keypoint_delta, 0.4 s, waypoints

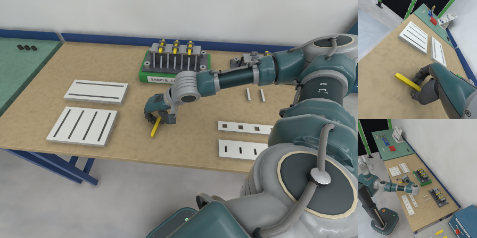R -82 532 350, -1 100 1, -96 -1 28, 22, tips 15 28 124, 23 66 126, 6 66 125, -10 40 66, -22 39 60. Base. Head -35 56. Camera 547, 0 83 56, 100 0 0

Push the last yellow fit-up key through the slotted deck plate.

R500501500486499505515500497t500507500i500490500m500491500r500500500l501501499
